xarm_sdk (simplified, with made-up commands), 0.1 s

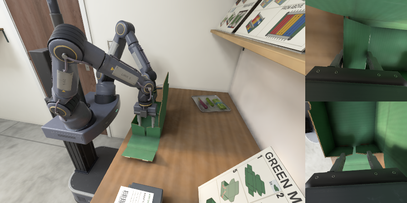R 441 -121 912, 1 0 -100, 100 0 1, 60. L 435 99 868, 13 -6 -99, -1 -100 6, 60. Base. Camera 593 -679 1381, -18 85 -50, 98 21 0
right.set_servo_cartesian([440.6, -120.8, 911.8, 179.4, -0.2, 90.2])
right.set_gripper_position(460)
left.set_servo_cartesian([434.9, 99.3, 868.0, 176.6, -7.6, -0.1])
left.set_gripper_position(465)
base.move(0.0, 0.0, 0.0)

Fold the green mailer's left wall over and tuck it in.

right.set_servo_cartesian([438.4, -121.7, 904.0, 179.7, -0.1, 90.2])
right.set_gripper_position(466)
left.set_servo_cartesian([438.0, 107.4, 858.2, 179.3, -13.1, -0.6])
left.set_gripper_position(156)
